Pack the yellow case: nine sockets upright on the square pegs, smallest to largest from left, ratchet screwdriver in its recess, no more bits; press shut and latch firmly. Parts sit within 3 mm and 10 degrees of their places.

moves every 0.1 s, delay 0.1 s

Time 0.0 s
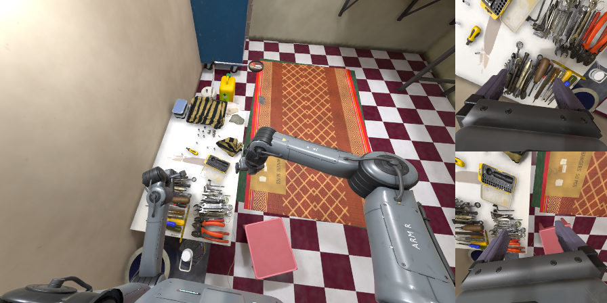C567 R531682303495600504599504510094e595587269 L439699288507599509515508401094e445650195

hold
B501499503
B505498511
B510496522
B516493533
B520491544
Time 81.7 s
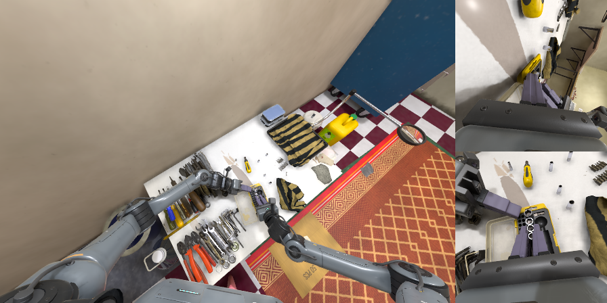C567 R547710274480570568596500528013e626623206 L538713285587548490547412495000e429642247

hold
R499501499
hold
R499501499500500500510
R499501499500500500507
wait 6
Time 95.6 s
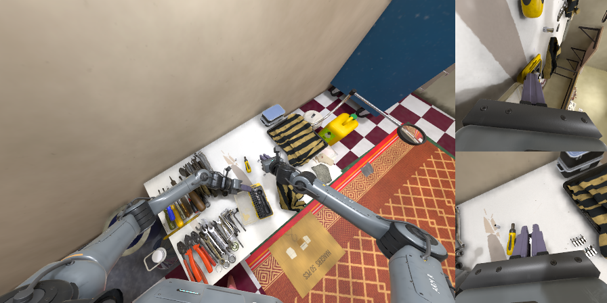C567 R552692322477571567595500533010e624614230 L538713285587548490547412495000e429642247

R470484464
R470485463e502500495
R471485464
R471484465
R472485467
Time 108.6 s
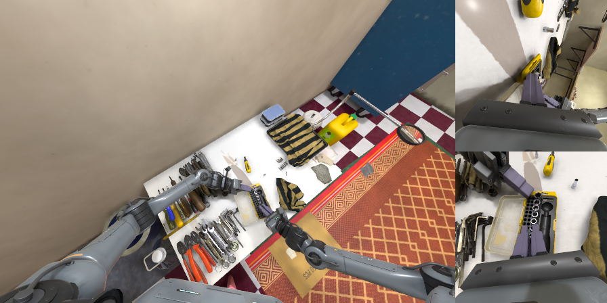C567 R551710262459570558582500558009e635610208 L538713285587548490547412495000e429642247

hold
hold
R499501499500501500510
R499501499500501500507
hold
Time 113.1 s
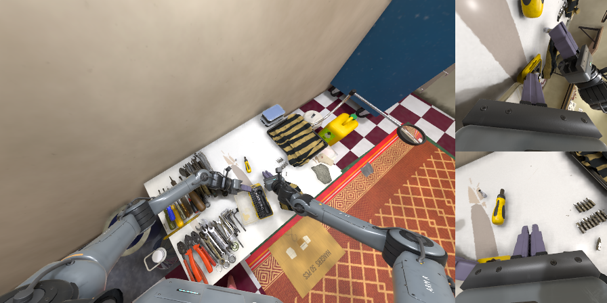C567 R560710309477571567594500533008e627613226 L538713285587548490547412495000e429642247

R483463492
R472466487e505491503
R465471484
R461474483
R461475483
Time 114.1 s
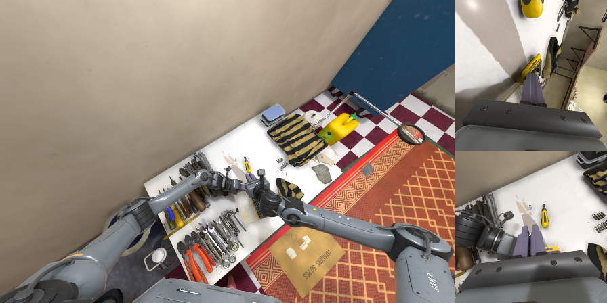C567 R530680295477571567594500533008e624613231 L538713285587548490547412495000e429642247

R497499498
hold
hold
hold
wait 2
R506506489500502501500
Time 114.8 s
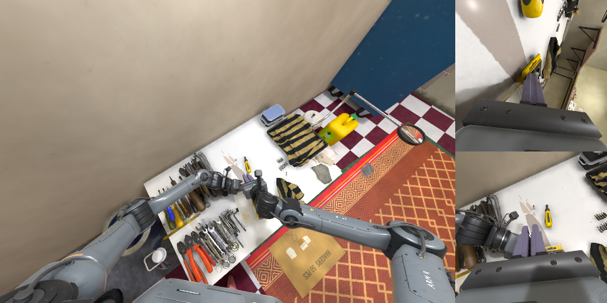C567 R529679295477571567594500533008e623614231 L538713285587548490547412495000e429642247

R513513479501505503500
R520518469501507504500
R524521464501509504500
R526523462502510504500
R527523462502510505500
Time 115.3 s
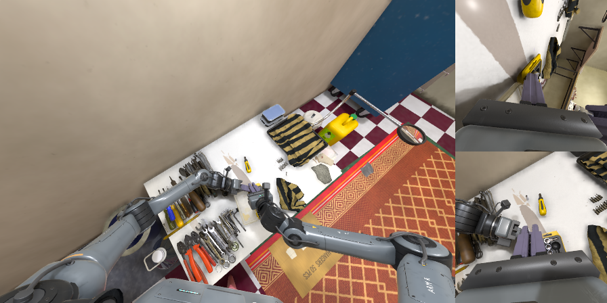C567 R538687281481569570597505522008e627617221 L538713285587548490547412495000e429642247

R527523462502510505500
R527523463502510505500
R524522466502509504500
R520520470501508503500e499506484
R512519480500505502500
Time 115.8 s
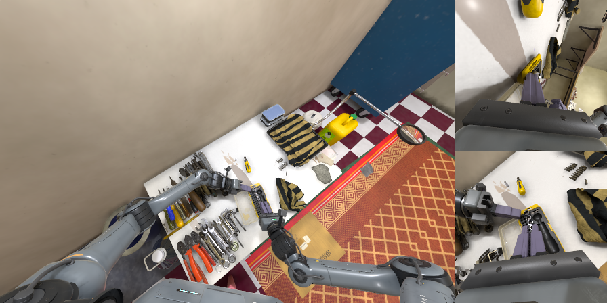C567 R553700261488565575599513505008e628621207 L538713285587548490547412495000e429642247

R504519491500503501500
R499517497500501501500
R497514499
R499509500500500500500
R500505499
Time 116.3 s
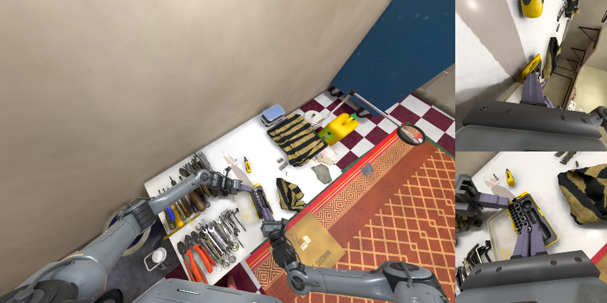C567 R555709258489564576599515501008e625624207 L538713285587548490547412495000e429642247

R501502498
R501501497
R499502498499500498500
R495502500498500496500
R493503501495500491500
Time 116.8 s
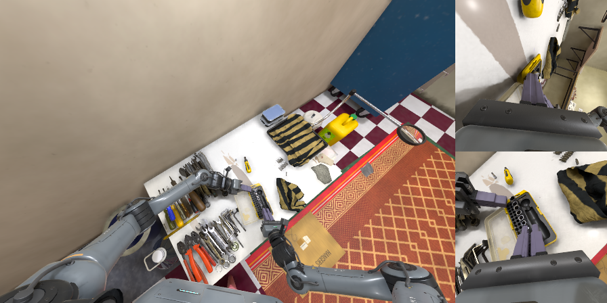C567 R555709258491565575599513501008e624625207 L538713285587548490547412495000e429642247

R493504501493500487500
R495505500495500491500
R498505499
hold
hold
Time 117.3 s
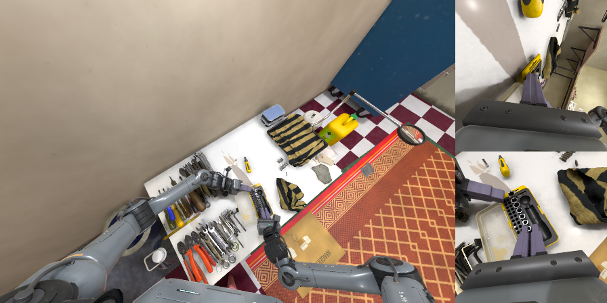C567 R553711258500571571600500500008e620628208 L538713285587548490547412495000e429642247

hold
R499501499500500500510
R499501499500500500507
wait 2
R500500499
hold
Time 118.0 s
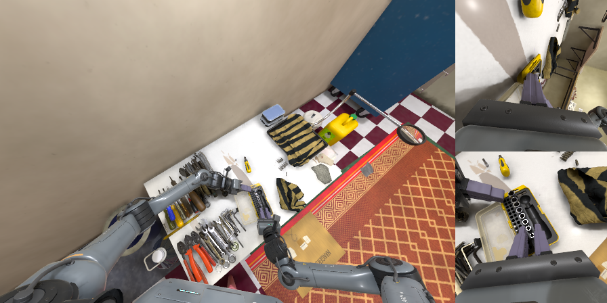C567 R553711258500571571600500500015e620628208 L538713285587548490547412495000e429642247

hold
hold
R498487502500498500506
R497475509500496500500e512487508
R493479525500490500500
R488489540500484500500
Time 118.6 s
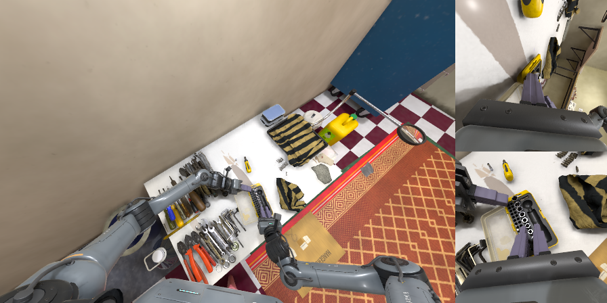C567 R552704262496571571600500505016e625623212 L538713285587548490547412495000e429642248

R487494547500481500500
R486497546500480500500
R485498545499481501500
R483498546499481501500
R481499548499481500500e492486534
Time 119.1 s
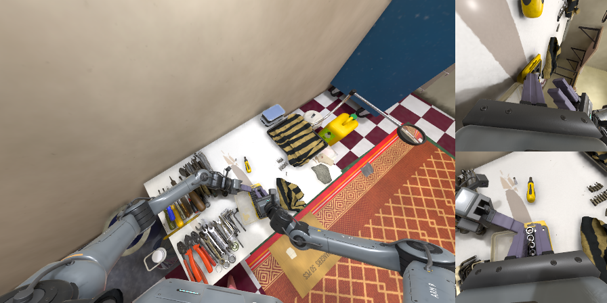C567 R545701287473570566592500539021e628612225 L538713285587548490547412495000e429642247

R478500548499481500500
R474500547499482500500
R472502545499483500500
R470503544500484500500
R469504542500485500500
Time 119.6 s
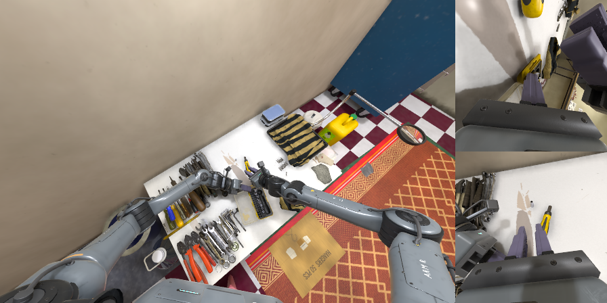C567 R531702314452571552574500568021e615609245 L538713285587548490547412495000e429642247

R469506540500486500500
R472509537500487500500
R482517522500491500500
R493523508
R500524499
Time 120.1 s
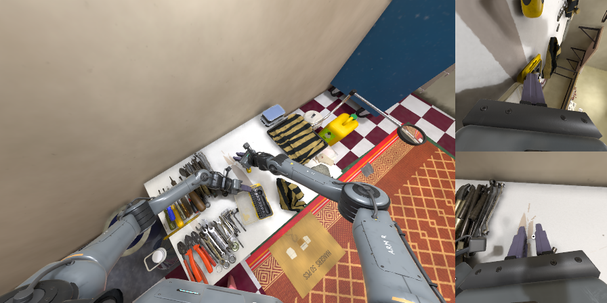C567 R518708332442571540557500582021e596613257 L538713285587548490547412495000e429642247

R501517498
R500509499
hold
R500501498
hold
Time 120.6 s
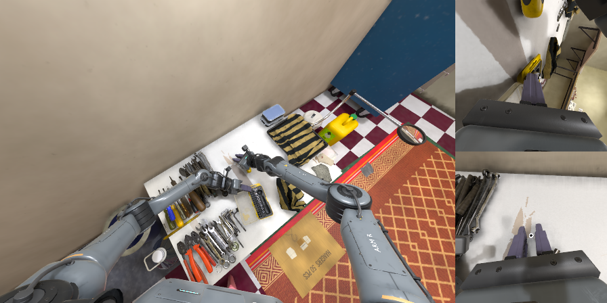C567 R518714332442571541557500582021e592615257 L538713285587548490547412495000e429642247

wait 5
R500500499499500500479
hold
R499501499500500500500
R499501498
hold
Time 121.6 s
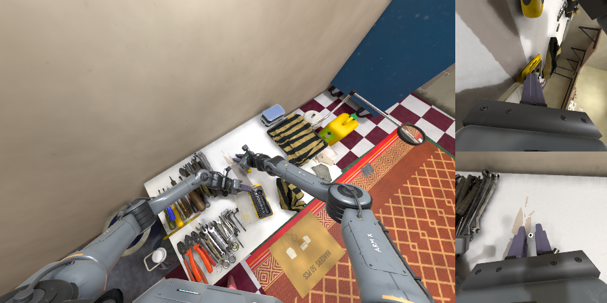C567 R518714332442571540557500582018e592615257 L538713285587548490547412495000e429642247

hold
hold
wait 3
R499488498
R500475497
R503467492500504500500
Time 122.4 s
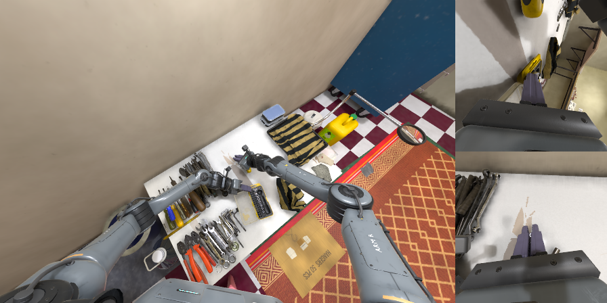C567 R518710332442571541557500582007e596612257 L538713285587548490547412495000e429642247

R504465483500508500500
R506471473500512500500
R507477468500515501500e530494482
R507481465500516501500
R508481465500516500500
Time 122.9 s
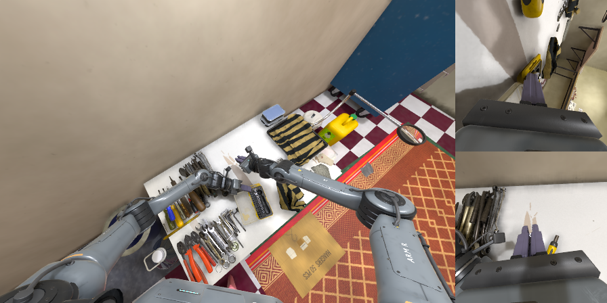C567 R521694320452571552573500569007e614607249 L538713285587548490547412495000e429642247

R508481465499517500500
R508481465499517500500
R508482465500516500500
R508483467500515500500
R507486473500513500500
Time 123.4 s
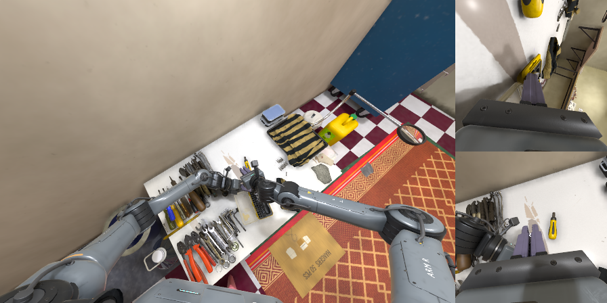C567 R527683301470571563590500543007e622608239 L538713285587548490547412495000e429642247

R505490480500509500500
R502495489500504500500
hold
hold
R499501499500500500500
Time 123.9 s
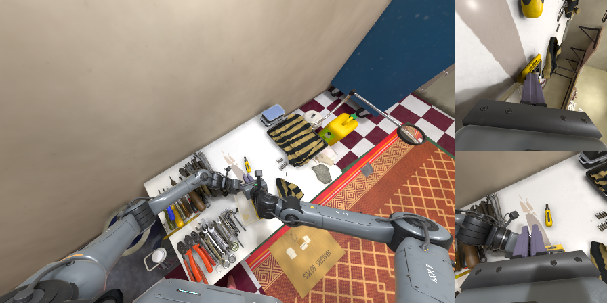C567 R529679294477571567595500532007e623609236 L538713285587548490547412495000e429642247

hold
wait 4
R506505490500505501500
R513511480501511503500
R518515472501514503500
R521517469500516503500
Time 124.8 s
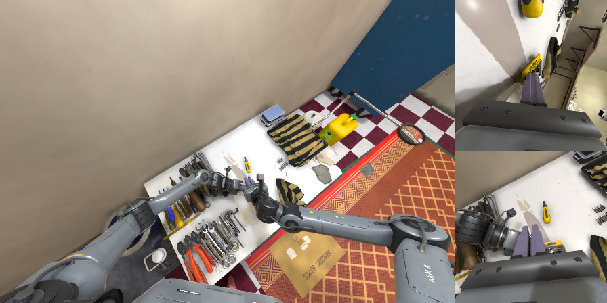C567 R532682289482570569597503522007e623611234 L538713285587548490547412495000e429642247

R522518468500518504500
R522519468501518504500e482531487
R523519468501518503500e484538470
R522519467501518503500e487538458
R520518468501517504500e491534446
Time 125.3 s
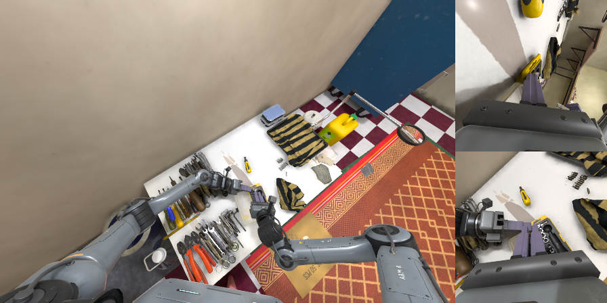C567 R545692272500570572599510490007e616626223 L538713285587548490547412495000e429642247

R519516470501516503500e494528435
R521517470501516503500e493520432
R521517470501516503500e492513439
R515518477500512502500e492508456
R506519487500507501500e492506473
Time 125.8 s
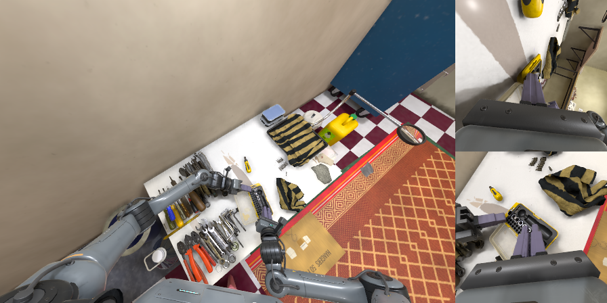C567 R556701256517569570591516462007e613636191 L538713285587548490547412495000e429642248

R501518495500503501500e493505485
R498515498e495503491
R498510499e496502494
R498505499e497501494
R500502499e499500493
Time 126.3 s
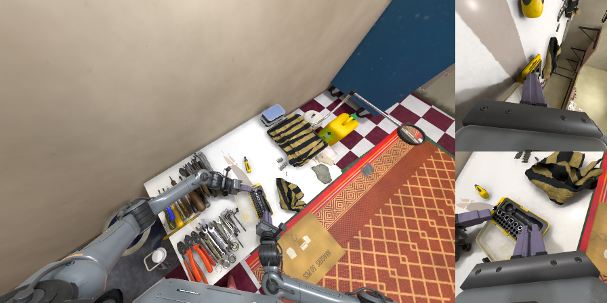C567 R557709254519570569589517458007e610638185 L538713285587548490547412495000e429642247

R502502498500500500500e499499492
R500502498500500499500e496501493
R496502499499500497500e490505494
R494503501496500492500e478512491
R493504501493500488500e466517487
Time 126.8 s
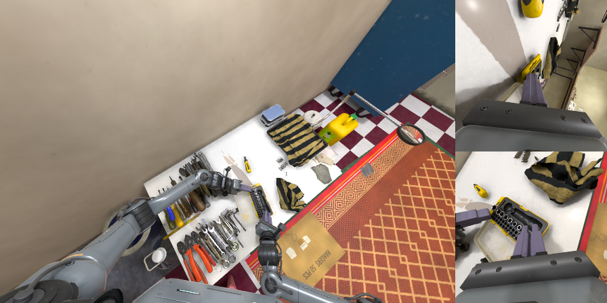C567 R556709254522569569590513458007e605640181 L538713285587548490547412495000e429642247

R494505500494500490500e471513488
R496505499e486505491
R500502500e496501494
R500501499
hold
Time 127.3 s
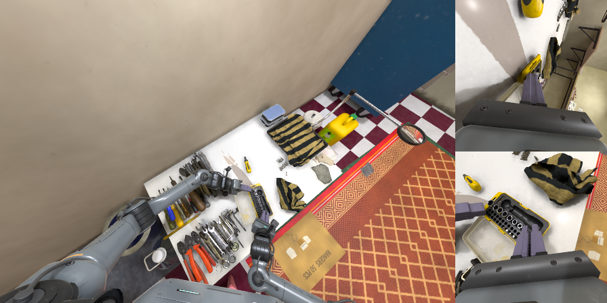C567 R555710254530571564590500457007e597643176 L538713285587548490547412495000e429642247

hold
R500501499500500500510
R500501499500500500507
hold
hold
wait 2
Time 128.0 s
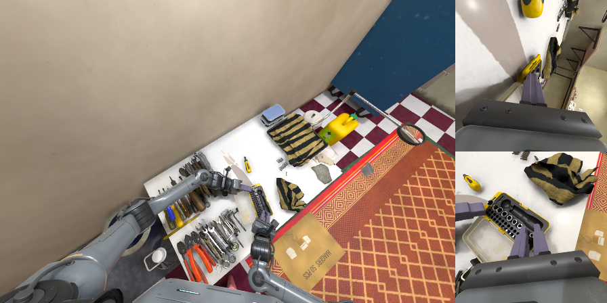C567 R555711254530571564590501457014e597643176 L538713285587548490547412495000e429642247

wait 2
R500495499
R500490499e497499493
R499489499e495499490
R499492498e495500492
R499495499e497500496
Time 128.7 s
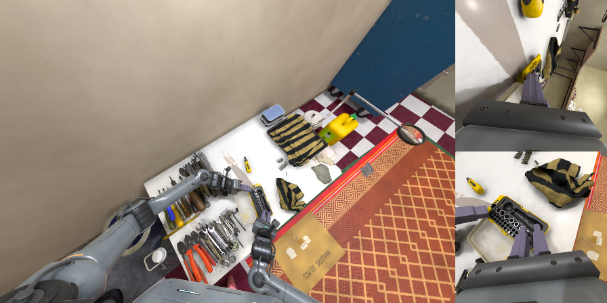C567 R555706254530571564590501457014e596643173 L538713285587548490547412495000e429642247

hold
hold
hold
R499502498494497501485e503498497
R499502498488493502500
R499501497486492503500
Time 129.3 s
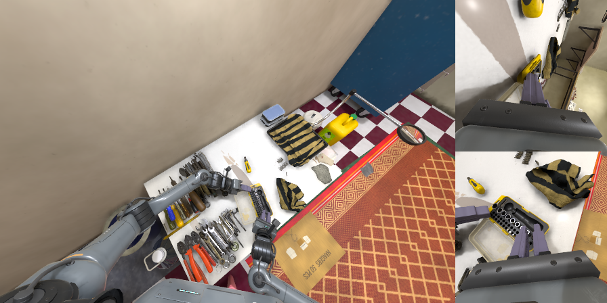C567 R555706254527575561592499460014e598642172 L538713285587548490547412495000e429642247

R499501497486492503500
R499502497485491503500
R498502497485491503500e522491509
R498501497485491503500
R498500497485492503500e505493485
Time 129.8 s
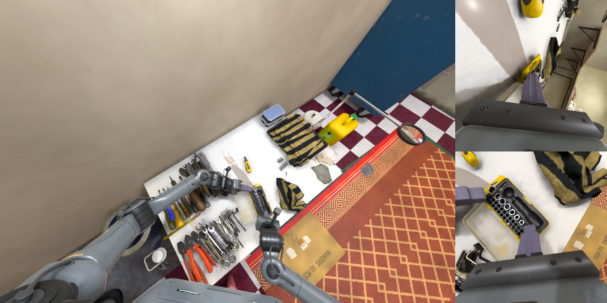C567 R554707253514590541597495477000e607638176 L538713285587548490547412495000e429642247

R498500496486492503500e482500468
R498500496486491503500e456510459
R499501495485491503500e437515464
R500501495485491503500
R501502496485492503500
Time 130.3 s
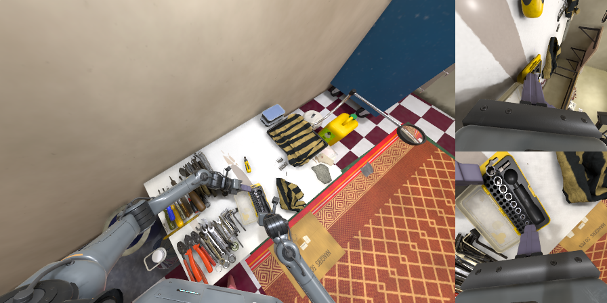C567 R554707252505599516600496494000e583643160 L538713285587548490547412495000e429642247

R500503496486492503500e445512506
R500505497490494502500e462508510
R500508498494496501500
R500508499497498500500
R500506498
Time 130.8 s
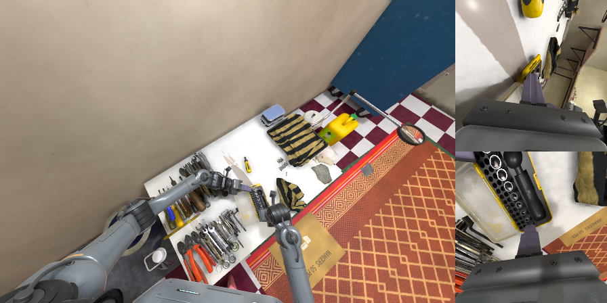C567 R554710251500600497600500506000e566647163 L538713285587548490547412495000e429642247

R500508496
R500511495
R500510495
hold
hold
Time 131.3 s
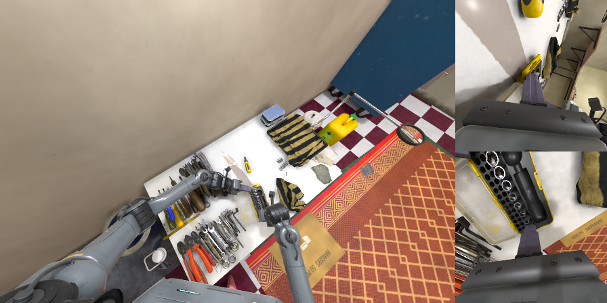C567 R554712250501600498600500506000e567646162 L538713285587548490547412495000e429642247

R499501498
R498495502498501500500
R497493508e488504512
R496496512e489504514
R497502508e495503510
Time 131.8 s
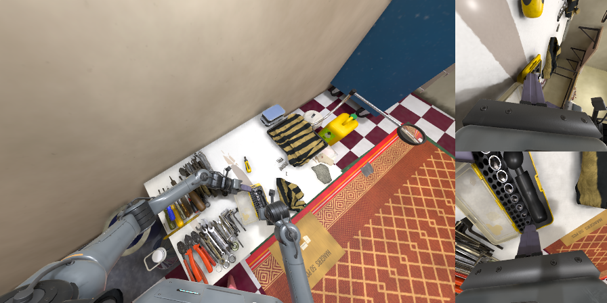C567 R554710253500600496600500505000e563648167 L538713285587548490547412495000e429642247

R498505501e499501504
R500509496e502500500
R501511495
R500510495
hold
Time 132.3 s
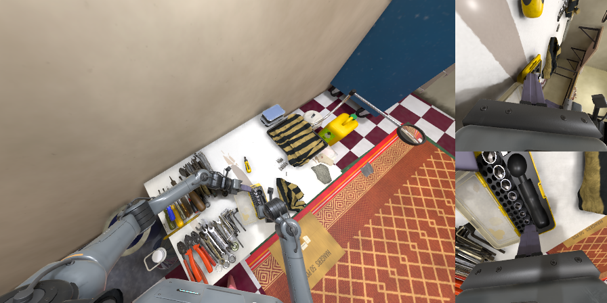C567 R553712254500600497600500505000e564648167 L538713285587548490547412495000e429642247

hold
R499502499
R498495502
R497493508
R496496512
